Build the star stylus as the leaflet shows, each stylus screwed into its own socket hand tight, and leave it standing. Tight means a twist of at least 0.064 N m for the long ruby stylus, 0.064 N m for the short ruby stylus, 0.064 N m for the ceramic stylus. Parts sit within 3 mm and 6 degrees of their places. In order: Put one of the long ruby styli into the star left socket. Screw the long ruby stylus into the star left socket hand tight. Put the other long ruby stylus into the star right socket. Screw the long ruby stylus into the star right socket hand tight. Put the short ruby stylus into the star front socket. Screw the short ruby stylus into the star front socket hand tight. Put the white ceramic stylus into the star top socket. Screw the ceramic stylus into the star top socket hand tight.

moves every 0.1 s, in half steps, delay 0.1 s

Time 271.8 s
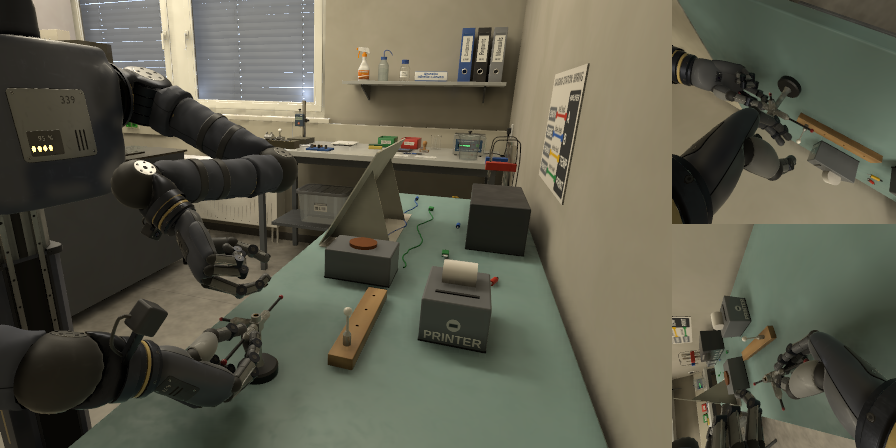C517 R471578374530500595568570479004t514536624i524554625m506556624r490543556l478542551e366536312 L473564399592527530493438578023t515472624i524434626m507435625r490460566l479461559e469538468

L537502488461460520500
L538504490460460518500
L539502492461460517500
L539502492462460519500
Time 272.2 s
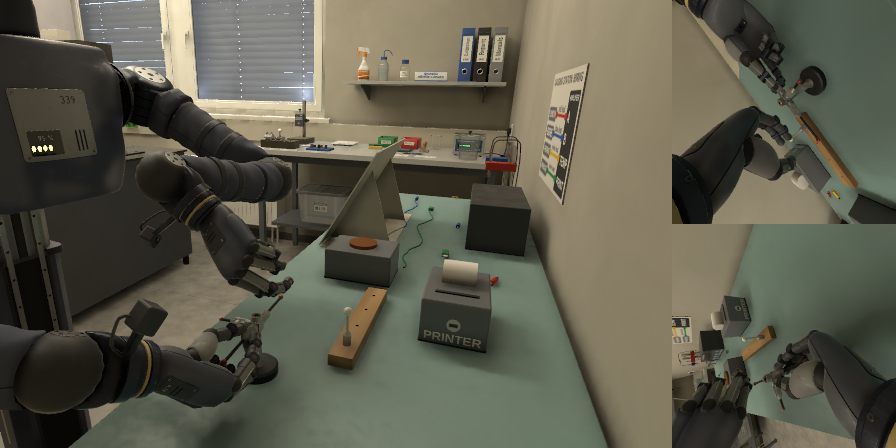C517 R471578374530500595568570479004t514536624i524554625m506556624r490543556l478542551e366536312 L481566397574550545473461588023t515472624i524434626m507435625r490460566l479461559e467544469

L537502493462460519500
L538502495461460517500
L538504495461460517500
L539504496462460519500
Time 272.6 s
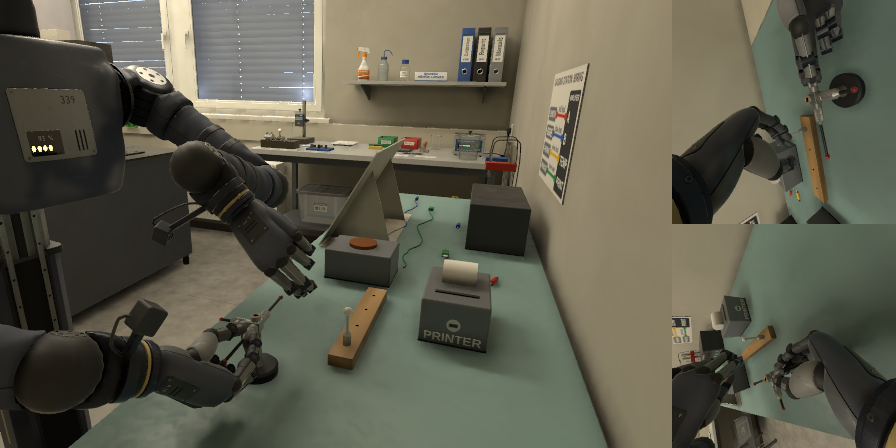C517 R471578374530500595568570479004t514536624i524554625m506556624r490543556l478542551e366536312 L488567396550573546450481584023t515472624i524434626m507435625r490460566l479461559e464548469

L539504496462460519500
L539504496461460517500e491512505
Rt500513496i499496499m499495497 L539504496461460517500
L538504499460460518500
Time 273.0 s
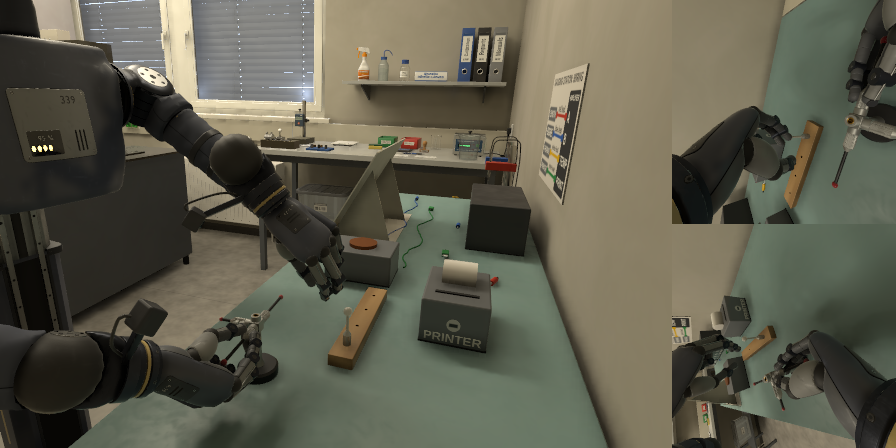C517 R471578374530500595568570479004t514536624i524554625m506556624r490543556l478542551e366536312 L496569394526591534427495568023t515472624i524434626m507435625r490460566l479461559e462551470

L536506498462460519500
L531506499468464516500
L527504499473472513500
L519504501482480508500e498504505
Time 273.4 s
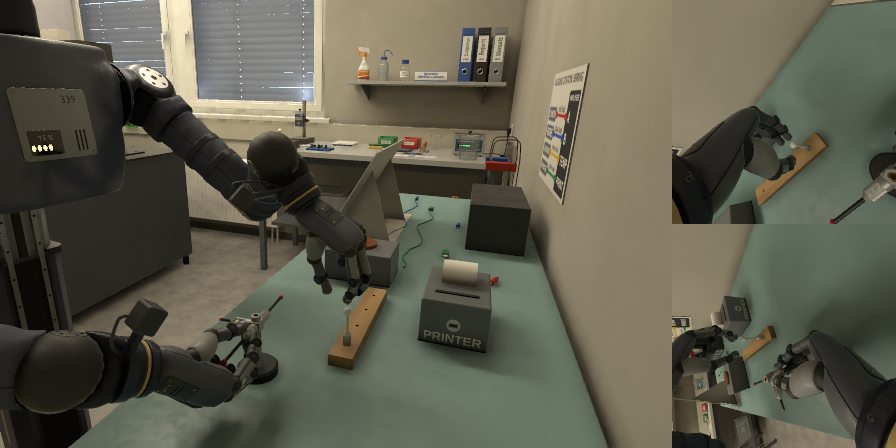C517 R471578374530500595568570479004t514536624i524554625m505556624r490543556l478542551e366536312 L503570393506599511410500544023t515472624i524434626m507435625r490460566l479461559e459555470

L512502500489488504500e507496508
Rm500497498 L507500501494494501500e509492509
L503500498497496502500
Le505494504
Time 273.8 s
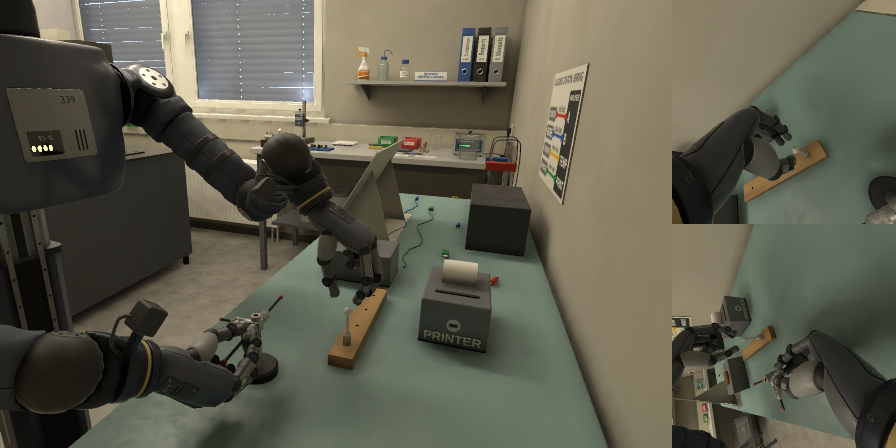C517 R471578374530500595568570479004t514536624i524554625m505556624r490543556l478542551e366536312 L506571393501600501406500534023t515472624i524434626m507435625r490460566l479461559e459555472

L502502499
hold
hold
hold
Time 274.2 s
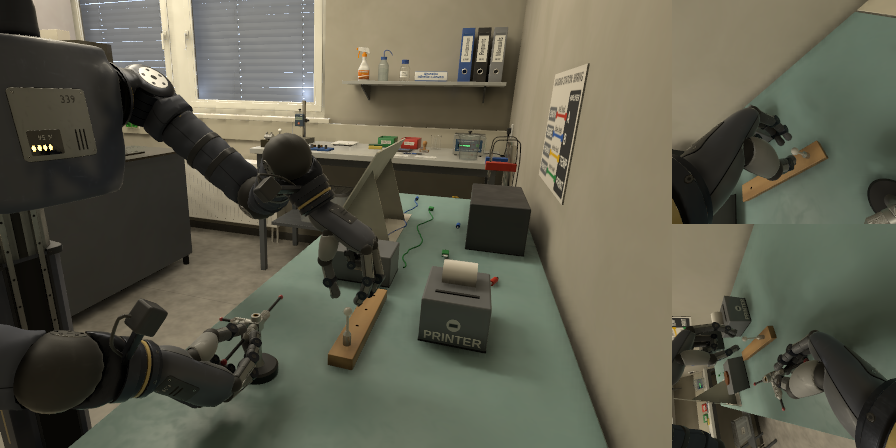C517 R471578374530500595568570479004t514536624i524554625m505556623r490543556l478542551e366536312 L506571393500600500406500533023t515472624i524434626m507435625r490460566l479461559e460554472

L500518500
L500536500
L501552502
L502556499t500497500i500503500m500503500
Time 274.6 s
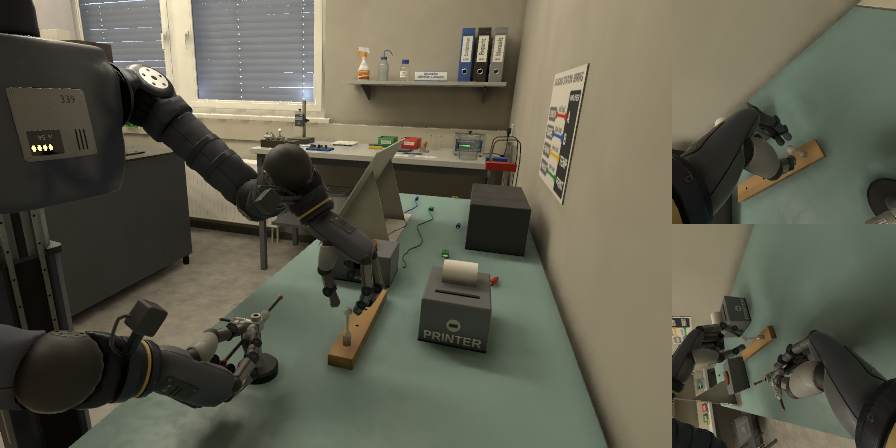C517 R471578374530500595568570479004t514536624i524554625m505556623r490543556l478542551e366536312 L506576393500600500406500533023t515472624i524434626m507435625r490460566l479461559e459555473

L500554500m500502499
L500544500i500504500m500503500
L501534502t500496500i500506500m500505500
L502522499i500506500
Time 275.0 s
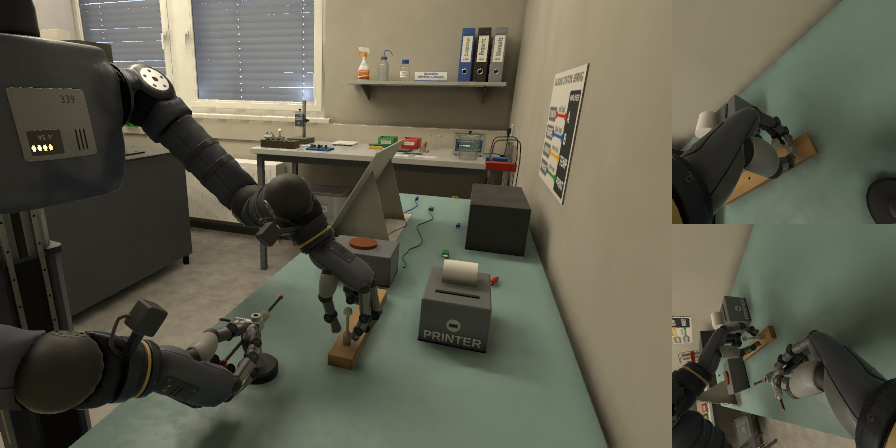C517 R471578374530500595568570479004t514536624i524554625m505556623r490543556l478542551e366536312 L506587393500600501406500533017t515469624i524437626m507437625r490460566l479461559e456559474

L502512499t500497500i500506500m500505500
Lt500496500i500506500m500505500
L500502500i500506500m500505500
Lt500501500i500501499m500503500
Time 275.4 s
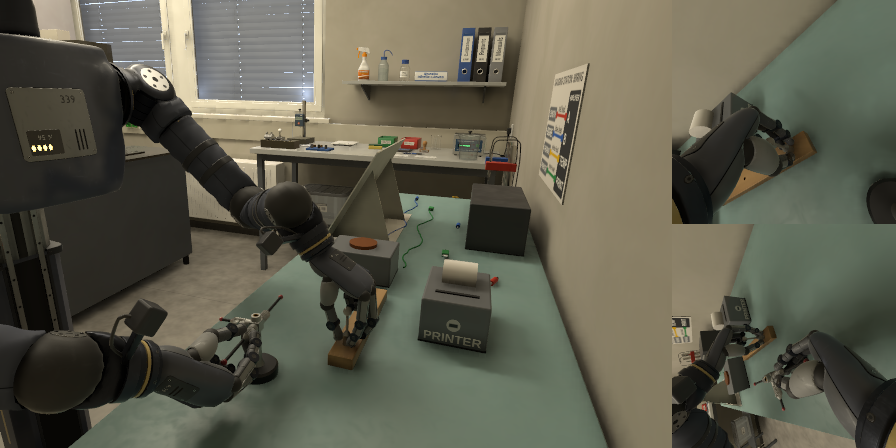C517 R471578374530500595568570479004t514536624i524554625m505556623r490543556l478542551e366536312 L506589393500600500406500533007t515466624i524444626m507443626r490460566l479461559e455560475

L500498500t501495498i499503498m499502498
L500494500t501489496i498505497m499504497r500500497l500500498
Rt499513495i499495498m501497499 L500484500t502485495i498507498m499505497l501500497
L500474500
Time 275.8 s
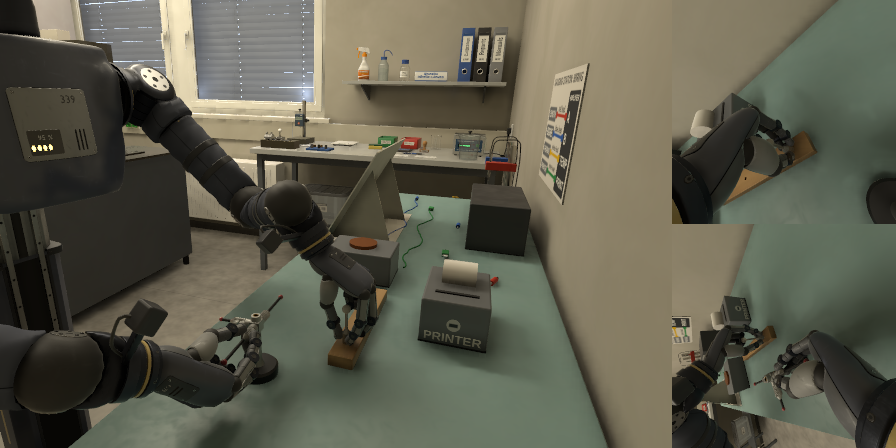C517 R471578374530500595568570479004t514536624i524554625m505556623r490543556l478542551e366536312 L506588393500600500406500533005t515465624i524445625m506445625r490460564l478461558e455560474

L500456500500502500500t501488496i499508497r500500497l501499498
L499440498500504500500l500500498
L485432494500510500500r500500497l500500498e521478497
L465432490500516500500m500506497r500500497l500500498
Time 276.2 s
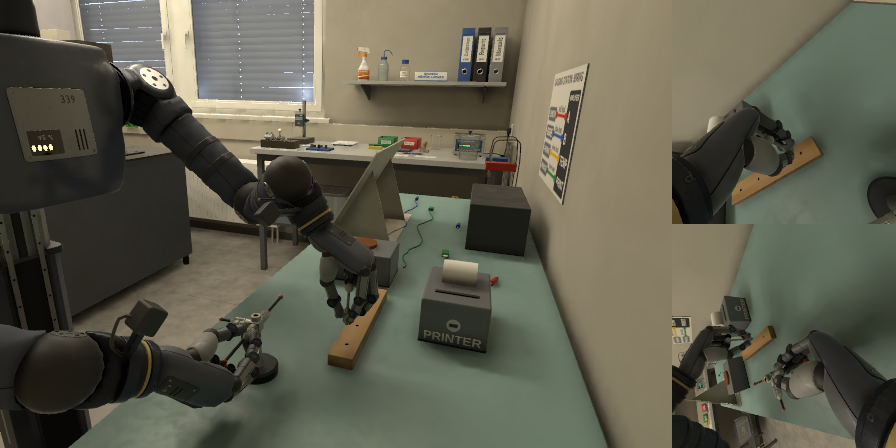C517 R471578374530500595568571479004t514536624i524554625m506556624r490543556l478542551e366536312 L505577393500600500406500535003t515464623i524446625m506445625r491460561l479460555e457557473

L442440482500522500500
L422454475502528499500i498506498r500499497l500499498
L413466471502530499500
L413472471501528502500e504490486
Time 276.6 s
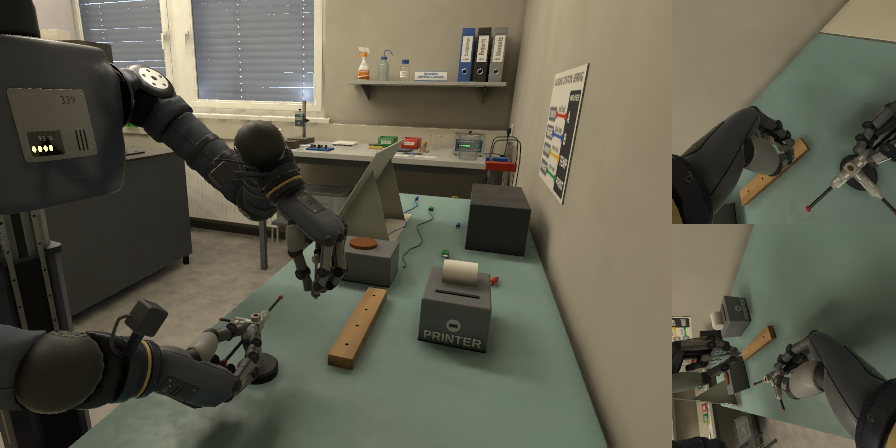C517 R471578374530500595568571479004t514536624i524554625m506556624r490543556l478542551e366536312 L491565388501600500414501552003t515464623i524446625m506445625r491459558l479459553e459555472

L422486475501522502500r499499499l500499498e509484492
L436498481500516500500e505492493
L455504486501512502500e502498495
L472504491501508502500t500489496i498507497r500499499e503494498
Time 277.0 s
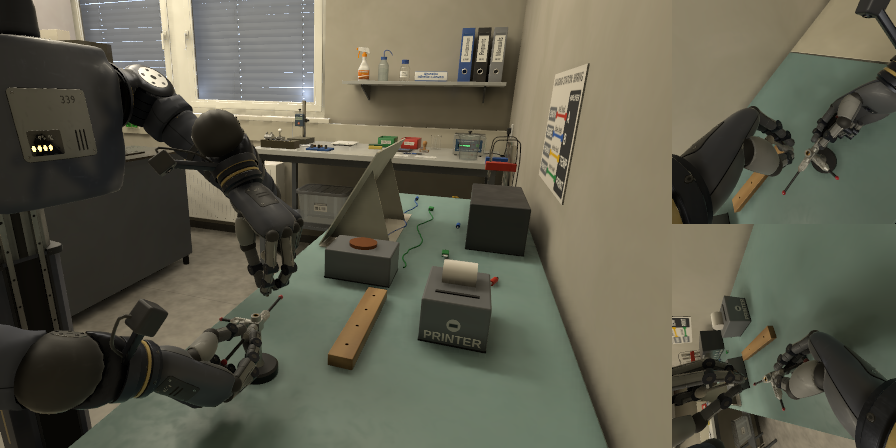C517 R471578374530500595568571479004t514536624i524554625m506556624r490543556l478542551e366536312 L475563383502600501423501564003t515464623i524446625m506445625r490458557l478458551e460553470

Rt500514496i499496499m499496499 L485502494e508490502
L492502498e509490504
L496500497500502500500
L497500499
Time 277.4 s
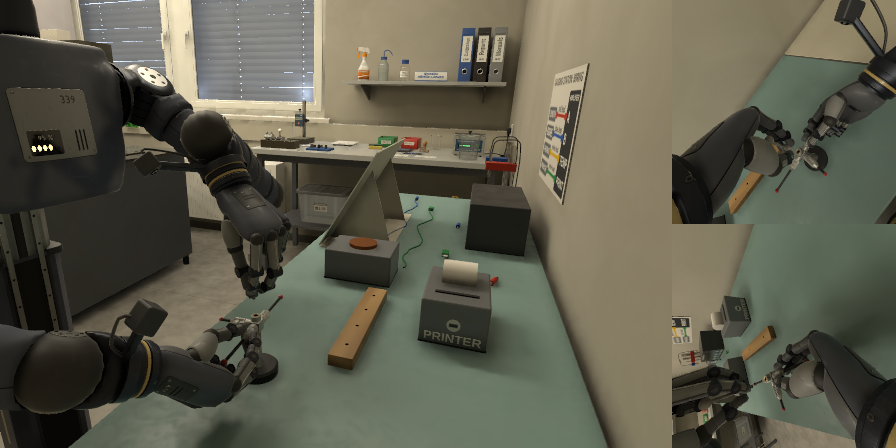C517 R471578374530500595568570479004t514536624i524554625m505556624r490543556l478542551e366536312 L472563382501600501425500566003t515464623i524446625m506445625r490458556l478458551e462551470

hold
hold
hold
L503508498500508500500
L503514498498514501500
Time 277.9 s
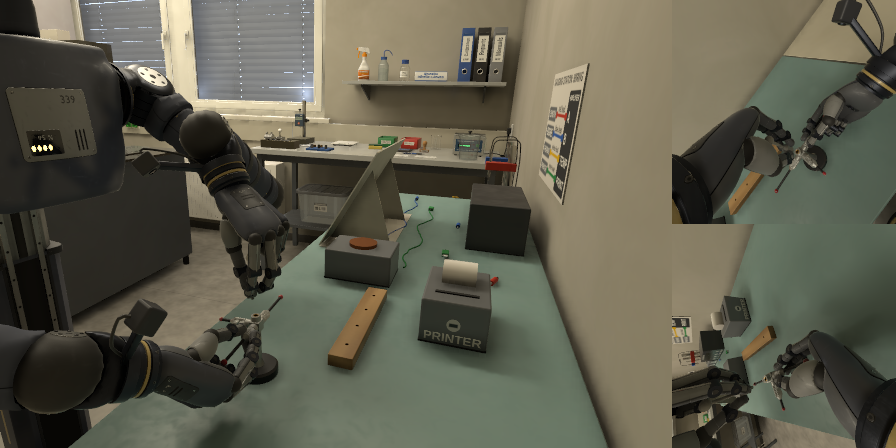C517 R471578374530500595568570479004t514536624i524554625m505556624r490543556l478542551e366536312 L472563382501600501426500567003t515464623i524446625m506445625r490458556l478458551e462551470

L504516500499516503500
L506514499501516502500
L503516498500512500500
L500518500
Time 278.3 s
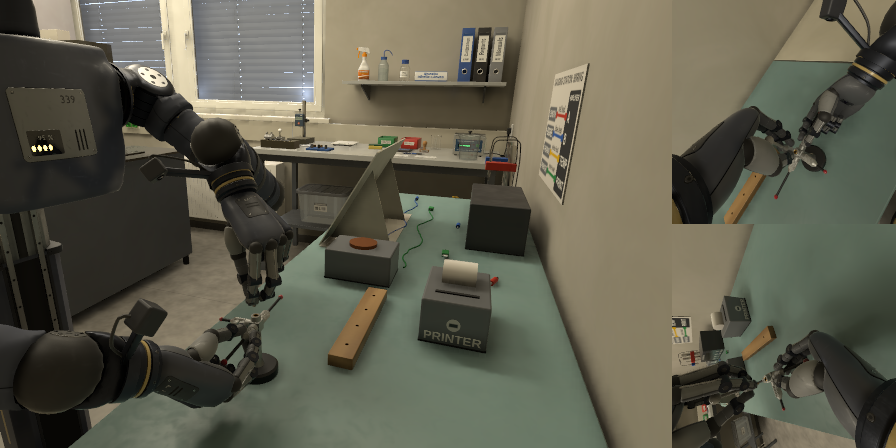C517 R471578374530500595568570479004t514536624i524554625m505556624r490543556l478542551e366536312 L473566382501600501434500575003t515464623i524446625m506445625r490458556l478458551e462552473

L501514502
L503512501
L502510499
L500508500500502500500
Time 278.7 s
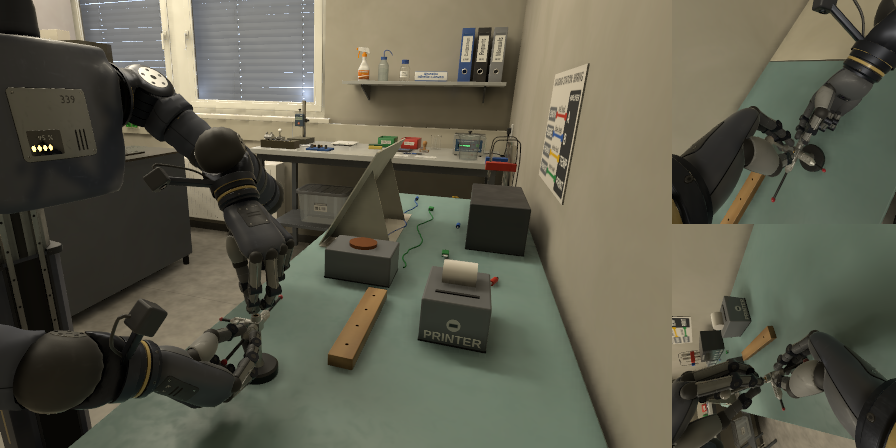C517 R471578374530500595568570479004t514536624i524554625m505556624r490543556l478542551e366536312 L473569382501600501435500576003t515464623i524446625m506445625r490458556l478458551e461553474

L500506500500514500500
L500506500500532500500
L500506500501558502500
L500506500501578502500
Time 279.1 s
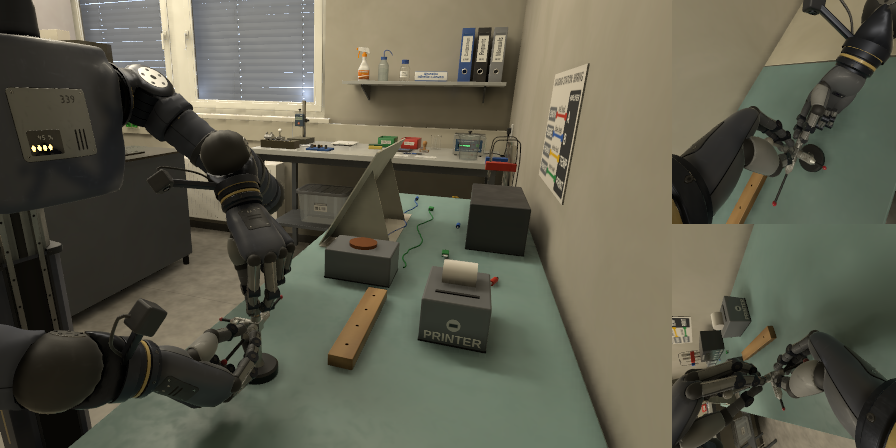C517 R471578374530500595568570479004t514537624i524554625m505556624r490543556l478542551e366536312 L473570382501600500445501583003t515464623i524447625m506445624r490458556l478458551e462553476

L500506500501586502500
L498506501501588502500
L498506501501588502500
L500506500501588502500
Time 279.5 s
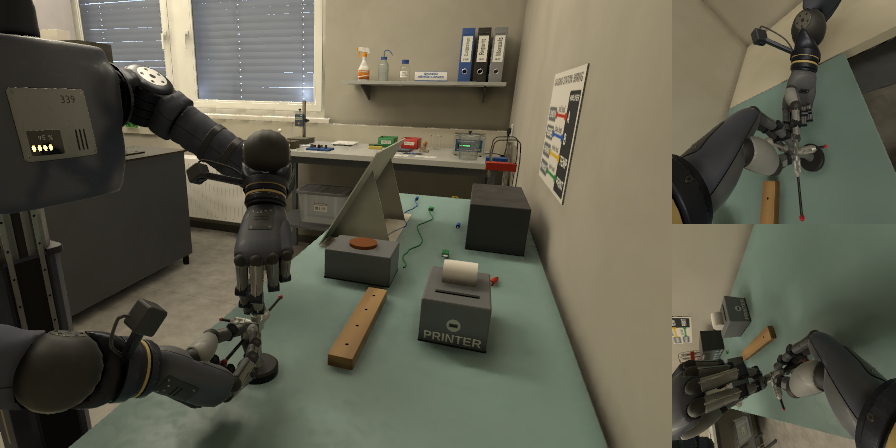C517 R471578374530500595568570478004t514536624i524554625m505556624r490543556l478542551e366536312 L473570382501600501503499600003t515464623i524447625m506445624r490458556l478458551e467547480

L500506500501588502500
L498504501501584502500
L500498500501556502500
L500494500501526502500
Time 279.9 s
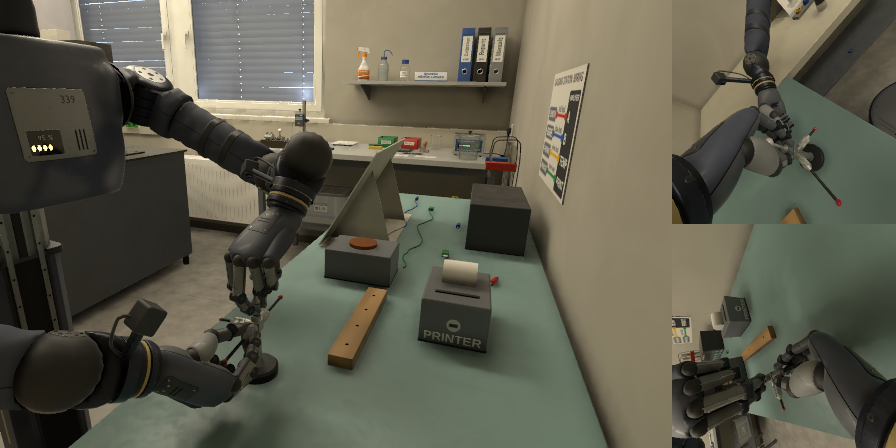C517 R471578374530500595568570479004t514536624i524554625m505556624r490543556l478542551e366536312 L473570382501600500563499578003t515465623i524447625m506445624r490458556l478458551e469540471

L498492501
hold
L500492500
hold
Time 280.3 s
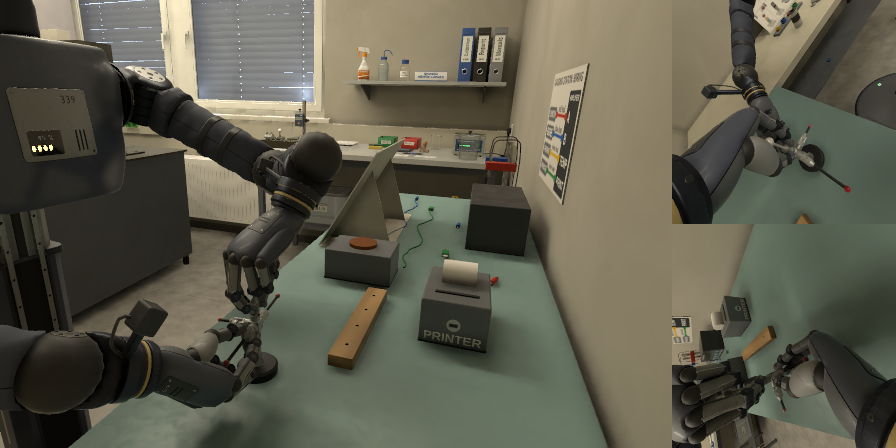C517 R471578374530500595568571479004t514536624i524554625m505556624r490543556l478542551e366536312 L473570382500600501571499570003t515464623i524447625m506445625r490458556l478458551e469539469

hold
hold
L501502502
L503510501t501491497i498505498m500504498
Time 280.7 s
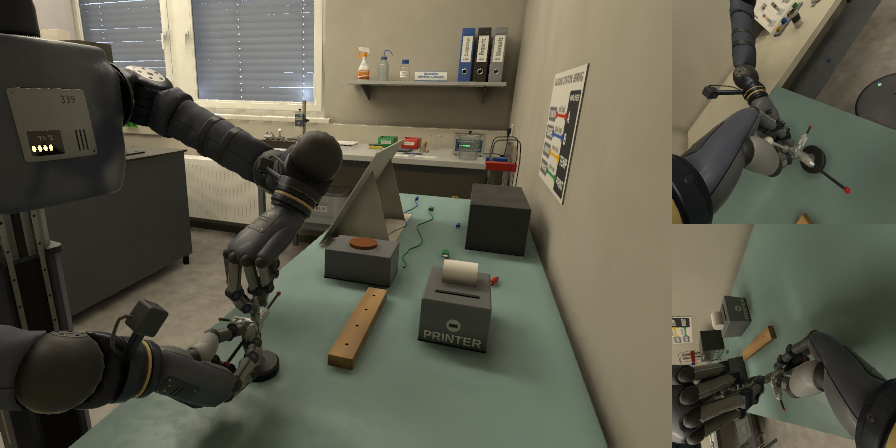C517 R471578374530500595568571479004t514536624i524554625m505556624r490543556l478542551e366536312 L473569382500600501571499570003t515464623i524446625m506445625r490458556l478458551e469539469

L503510501500494500500t500497499i499502499m500501499
Rt501513495i498494498 L502508499500482500500t500501500i500499500m500499500
L502508499502446499500t500501500i500498500m500498500
L501508502502410499500t500501500
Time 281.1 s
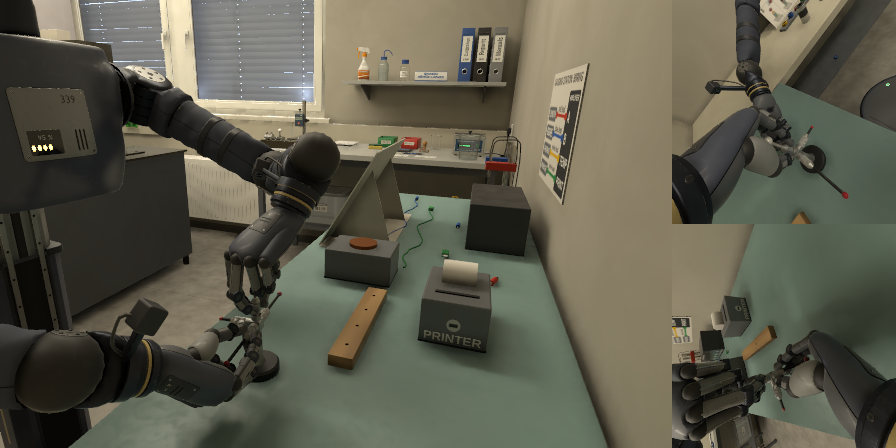C517 R471578374530500595568570479003t514537624i524555626m505556625r490543556l478542551e366536312 L473570382501600501563499578006t514466623i524446625m506444625r490458556l478458551e469540470

L499506503499394498500e482544554
L499502503497394499500
L497500499497392499500t500499500i500501500m500501500
L499502498500390500500t500498500
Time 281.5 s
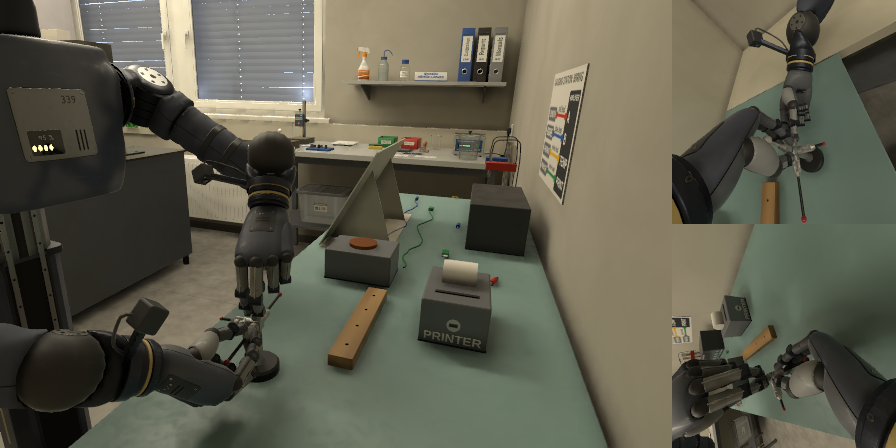C517 R471578374530500595568570479004t514537624i524555626m505556625r490543556l478542551e366536312 L473571383501600501489499599008t514466623i524444625m506442625r490458556l478458551e466548480

L501502497500386500500
L501500497501384497500t501501501m501500500r500502505l500502504
L499500498501398497500t501499500m500501499r500502510l501503509e477508430
L496500497502420499500t502493499i499504499m500503499r500501507l501502506e500480443
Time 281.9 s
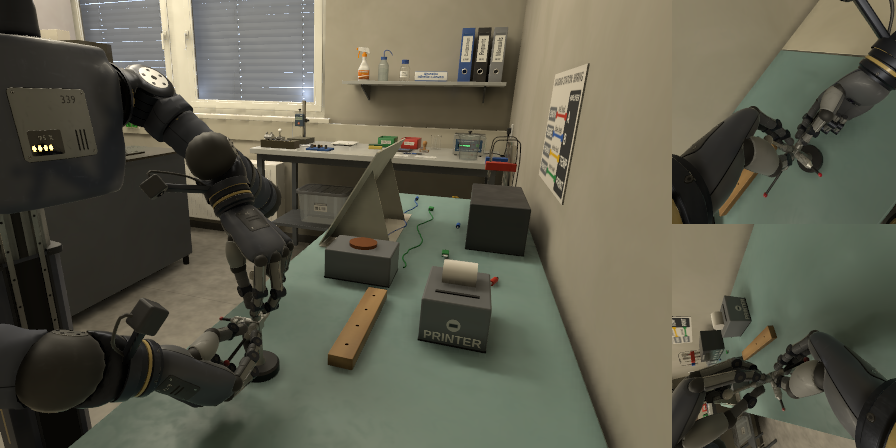C517 R471578374530500595568570479004t514537624i524555626m505556625r490543556l478542551e366536312 L473571382500600500418500558008t514466624i524444625m506442625r490459558l478460553e460554472

L500502500502454499500t502488496i498506497m499506497r500499501l501500501e512474468
L503502501502490499500t501488496i498507497m500506497r500500497
L503502501503538501500t501491497i499506498m500506498r500500497l501500497
L501500502501582502500t501493498i499505499m500505499r500500497l500500498
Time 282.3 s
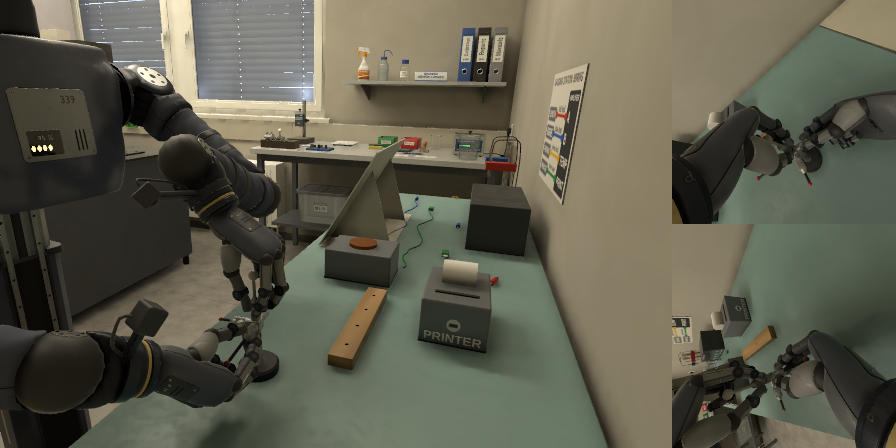C517 R471578374530500595568570479004t514537624i524555626m505556625r490543556l478542551e366536312 L473571382501600501407501538004t515463623i523445625m506443624r490459562l479461556e461551465

L501500502501608502500t501491498i499506499l500500498
L501502502501616502500t500489497i498506498m500505498r500499497l500499498
L501502502499614503500t500488496i498507498l500499498
L502500499499608503500r500499497l500499498
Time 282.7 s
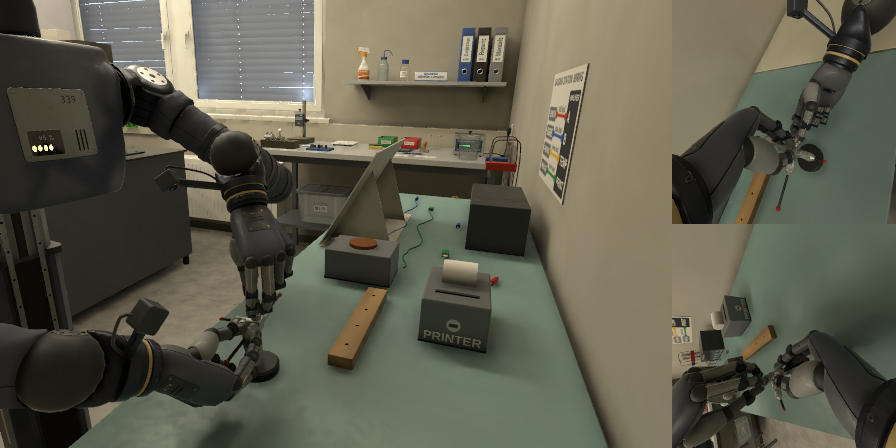C517 R471578374530500595568570479004t514537624i524554626m505556625r490543556l478542551e366536312 L473571382501600502462498592004t516464624i524446625m506444625r490459559l479460553e467547479

L502500499498604501500t499487495i499508497m500507497e514476497
L502500499498602501500t499488496r499499498l500499499
Rt500513495i499494497 L502500499499600503500
L501500497499588503500
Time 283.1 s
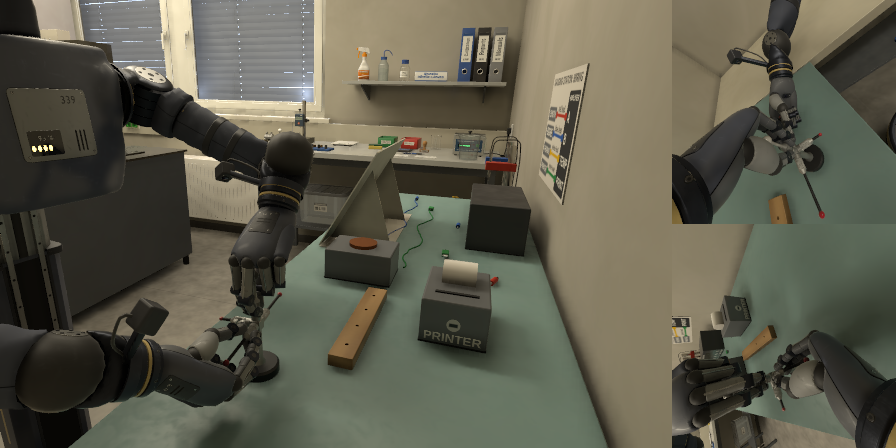C517 R471578374530500595568570479004t514537624i524555626m505556625r490543556l478542551e366536312 L473571382501600501537498593003t516463624i524446625m507444625r490458556l478459551e470541480

L501500497499566503500t499491497i498505498m499505498
Lt500497499i499501499m500501499
L500500500500492500500t500501500i500499500m500499500
L501502502499446498500t500502500i500498500m501498500
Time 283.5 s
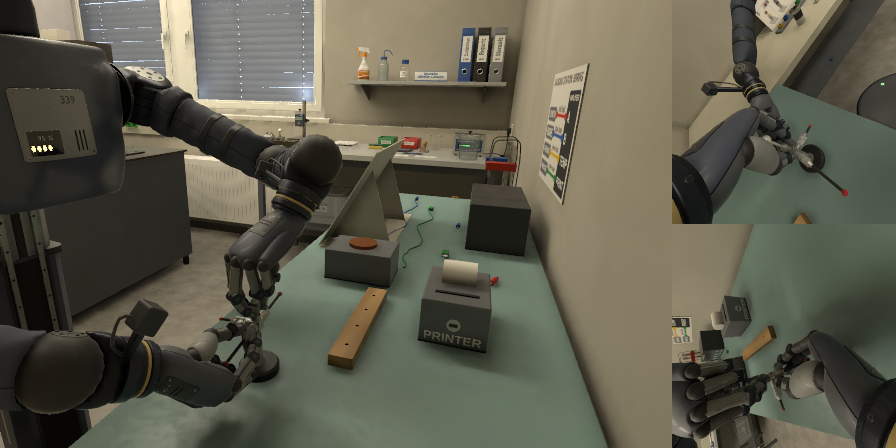C517 R471578374530500595568570479003t514536624i524554625m505556624r490543556l478542551e366536312 L473571382500600501569499573004t516464624i524445625m506443625r490457556l478459551e471537471

L501502502500410500500t500502500i500498500m500498500
L498500501500398500500e487534551
L497500499499398498500t500499500
L498500497497398499500
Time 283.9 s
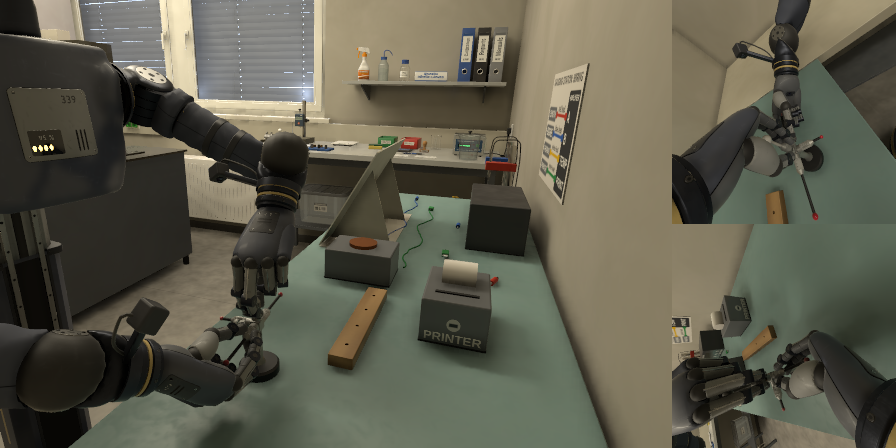C517 R471578374530500595568570479003t514537624i524554625m505556624r490543556l478542551e366536312 L473571383501600502510498599009t515466624i524443625m507440625r490457556l478459551e469542480

L499500498497396499500
L499500498499390498500
L501500497500386500500
L501500497500394500500t500496501i499500500r500502510l501502508
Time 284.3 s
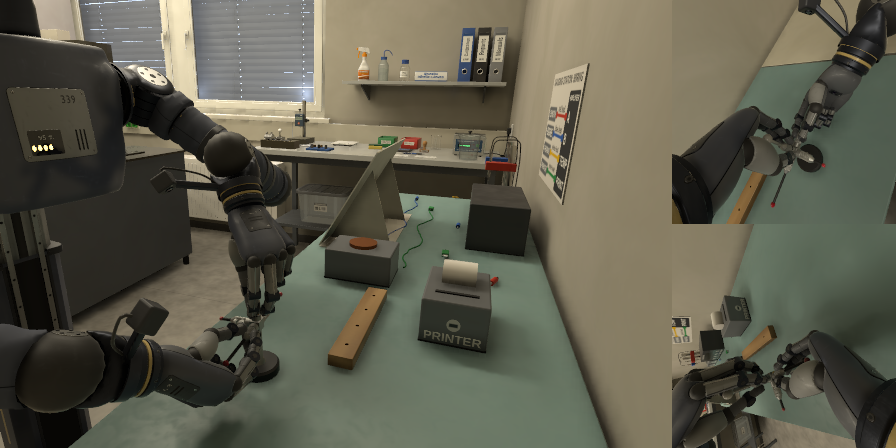C517 R471578374530500595568570479003t514537624i524554625m505556624r490543556l478542551e366536312 L473571382500600500435500576008t515465624i524443625m507440625r490457556l478459551e465548479

L499500498502414499500e480506431
L499500498502446499500t500499500i499502500m500501500
L500500500502484499500t501495497i499505498m500504498r500500501l500500501
L501502502502528499500t501489495i499508497m499506497r500500497l500500497
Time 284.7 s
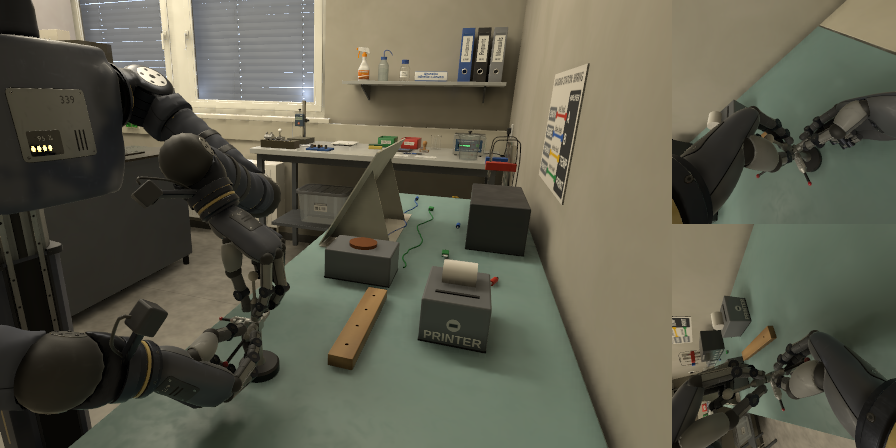C517 R471578374530500595568570479003t514536624i524554625m505556624r490543556l478542551e366536312 L472570382500600500405500533007t515464625i524442626m507441625r490460566l479461559e461551465

L503502501503574501500t502487495m499506497
L503500501503604501500r500500497
L501500502501616502500t501488496r500500497l501499498e535466574
L501500502499614503500m500504499l501499498
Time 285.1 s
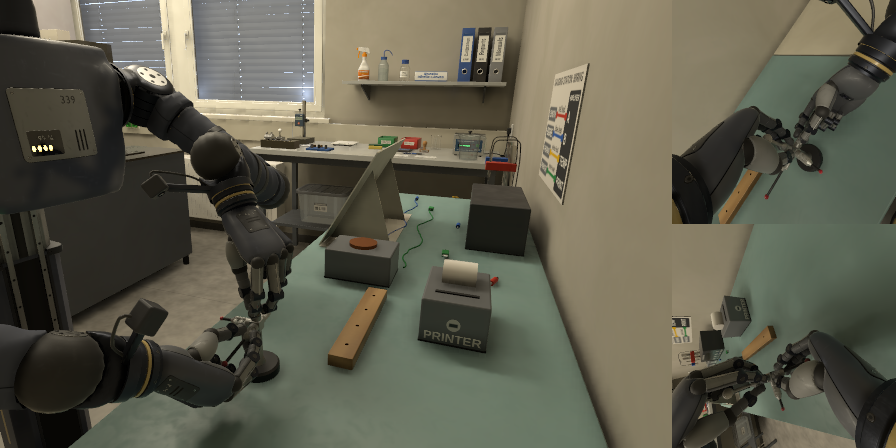C517 R471578374530500595568570479003t514536624i524554625m505556624r490543556l478542551e366536312 L473571382501600502439499579004t516462624i524444625m506443624r490460562l478461556e465549475

L503498501498608501500i498507498r500499497l501499498
L502498499498604501500
L501500497499604503500t500489496m500505498r500499497l500500498
L501500497499602503500
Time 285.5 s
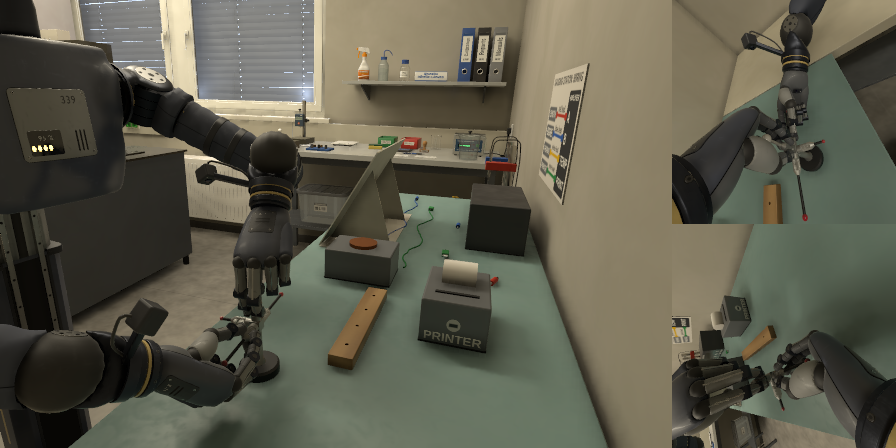C517 R471578374530500595568570479003t514536624i524554625m505556624r490543556l478542551e366536312 L473571382502600502515498599003t516462624i524444625m506443625r490459559l479459554e470541482

L501498497499590503500
L501498497499572503500r500499498l500499499
L499498498498542501500
L500498500500516500500t500491497i499505498m500503499r500499499l500499499
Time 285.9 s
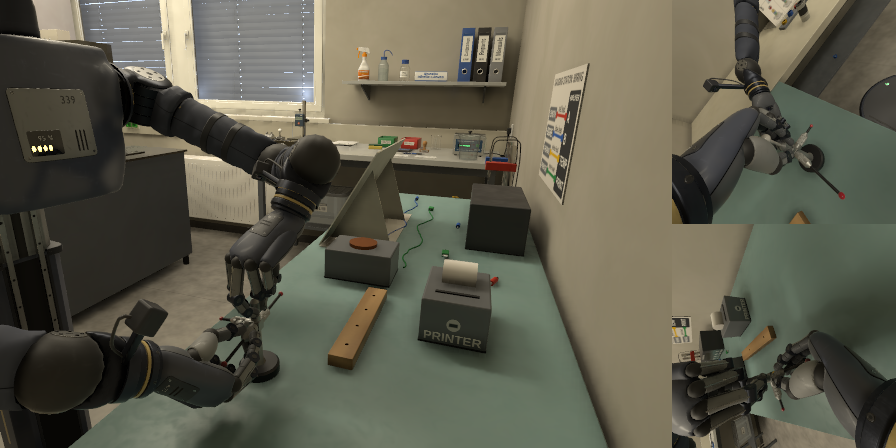C517 R471578374530500595568571479003t514536624i524554625m505556624r490543556l478542551e366536312 L473571382501600501569499572003t515462624i524445625m506443625r490458557l478459552e471536472

Lt500493497i499504498r500499499
Lt500493498
hold
Lt500494498i499503499m500502499
L502498499500496500500t500498499i500501500m500501500
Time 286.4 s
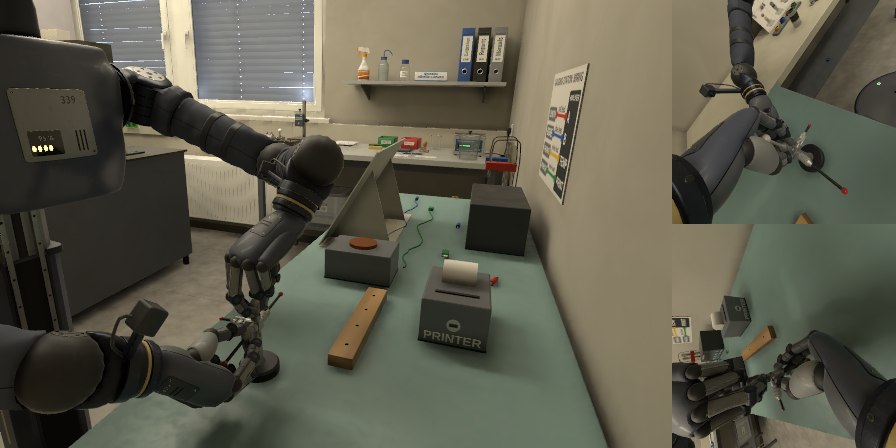C517 R471578374530500595568571479003t514536624i524554625m505556624r490543556l478542551e366536312 L473571382501600501572499570004t515463624i524444625m506443625r490457556l478458551e471535470

L502498499502488499500t500501500i500499500m500499500
Rt500513496m501496498 L503498501501454497500i500499500m500499500
L501500502501418497500t500501500
L499500503499400498500e490534556
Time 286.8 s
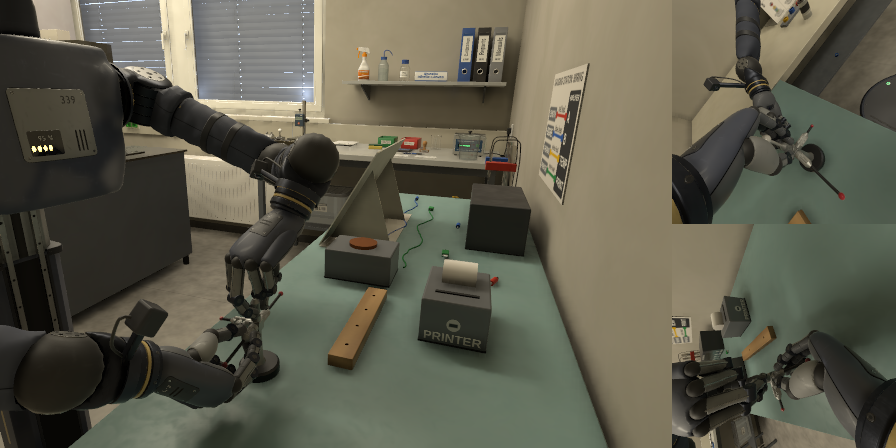C517 R471578373530500595568571479003t514536624i524554625m505556624r490543556l478542551e366536312 L473570382501600502559498580007t515464624i524443625m506441625r490457556l478458551e471536473

L498500501497398499500
L499500498497398499500
L499500498499396498500t500499500
L499500498499392498500
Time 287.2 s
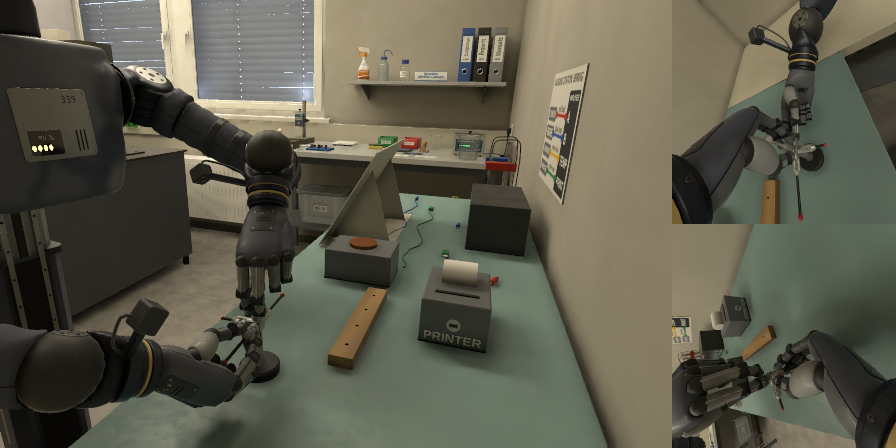C517 R471578374530500595568571479004t514536624i524554625m506556624r490543556l478542551e366536312 L473571382501600502487498599008t515465624i524442625m506441625r490457556l478458551e469543482

L501502497499386498500
L501500497499392498500t500497501i499500500m501505500r500503510l501503509
L499500498501410497500t500501500
L499502498501438497500m500505500e486500446
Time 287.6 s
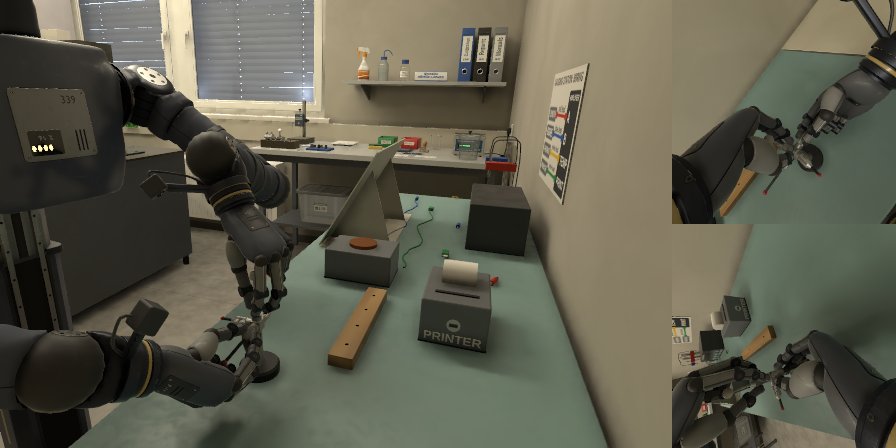C517 R471578374530500595568571479004t514536624i524554625m506556624r490543556l478542551e366536312 L473570382500600501419500558007t514465624i524442625m506442625r490458557l478459553e464549472

L500502500502476499500t501495498i500502499m500501499
L501502502503518501500t502488497i499505499m499502498r500499499l500499498
L503502501503566501500t502487497r500500497l501500497
L503502501503598501500t502489497i499506498m500503498l501500497
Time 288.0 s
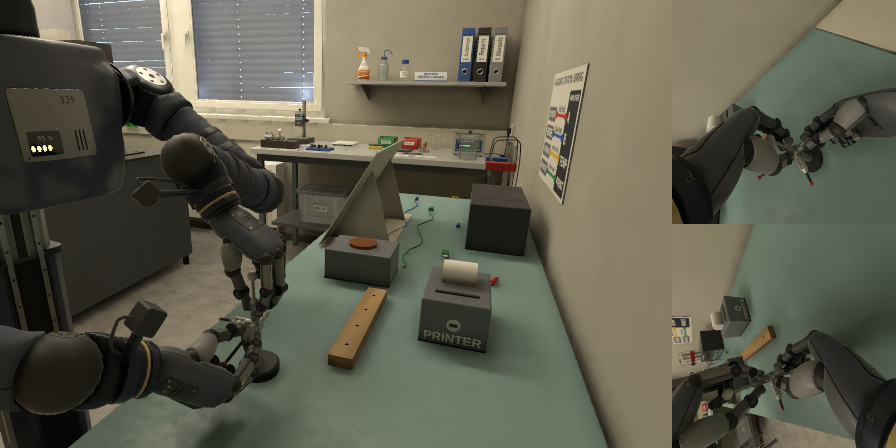C517 R471578374530500595568571479004t514536624i524554625m506556624r490543556l478542551e366536312 L473570382501600501409501541005t514464624i524442625m506445625r490460565l479461559e463549467

L501502502502612503500t501489497i499507497m500504498r500500497l501500497
L501500502502616503500t501488496i499508497r500500497
L502500499499610503500t502487496i498508497m500505498l500500498
L502500499499604503500r500500497l500500498
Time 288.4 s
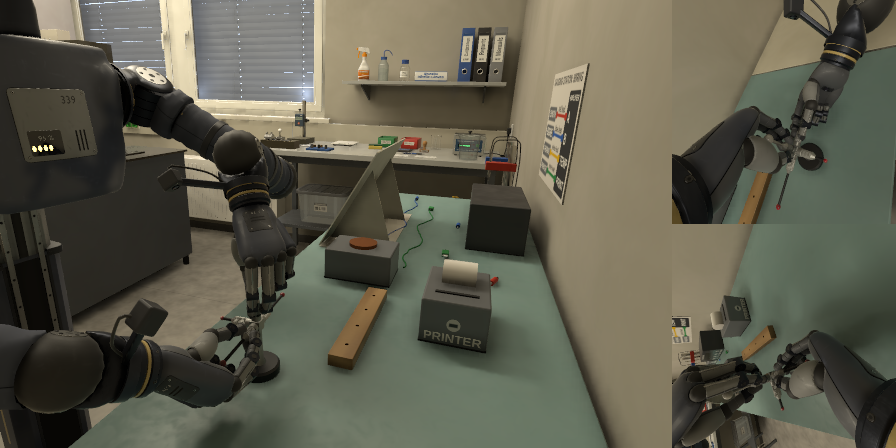C517 R471578374530500595568571479004t514536624i524554625m506556624r490543556l478542551e366536312 L473571382501600503466498594004t514462624i524442625m506445625r490460561l479461555e469543481

L502500499499602503500l500500498
L501500497500602504500t501488496i499509497r500499497l500499498
L501500497499592503500
L501500497499576503500t501489496i499508497m499504498
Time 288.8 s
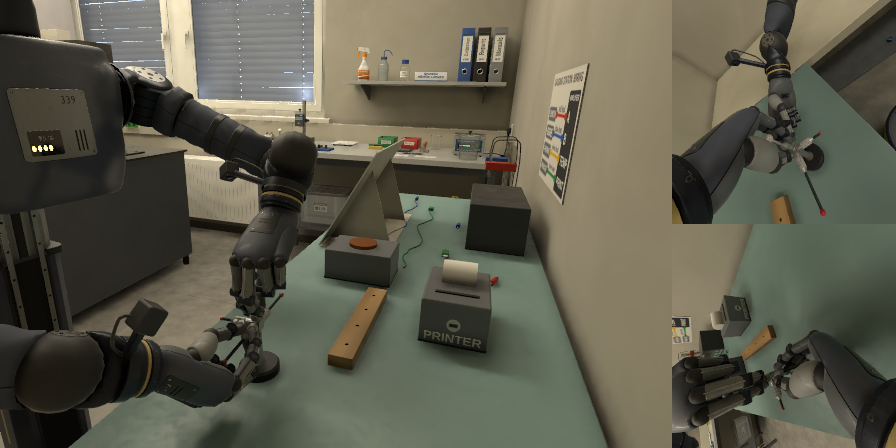C517 R471578374530500595568571479004t514536624i524554625m506556624r490543556l478542551e366536312 L473571382501600502542497591003t515462624i524442625m506445625r490460558l479461553e472537478

L499498498500544500500t500495498i499503499m500502499r500500501
L498500501500508500500t500501500i499499500m500499500r500501501l500501501
L499500503500464500500t500502500i499497500m501498500
Rt501514495i499496499m499495497 L501500502501422497500t500502500i500497500m500497500
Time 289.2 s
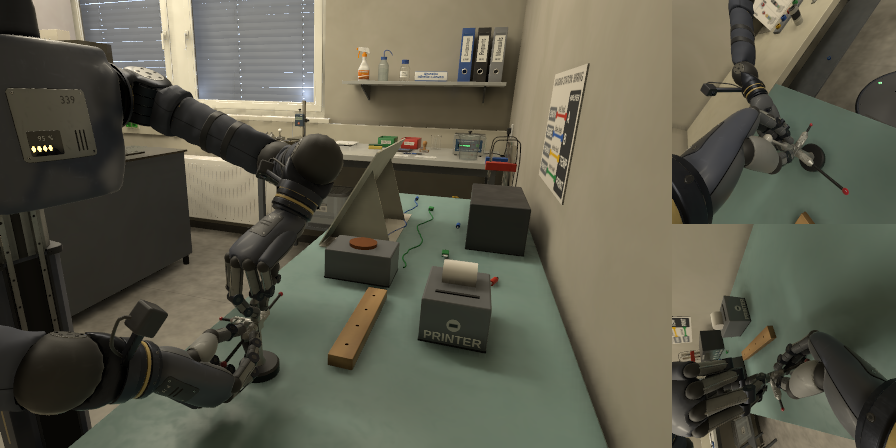C517 R471578374530500595568571479004t514536624i524554625m506556624r490543556l478542551e366536312 L473570382501600501570498572005t514463624i524442625m506444625r491460558l479460553e472535471

L501500502499402498500i500498500
L498500501497398499500e490528547
L497500499499398498500i500501500
L498500497498398497500
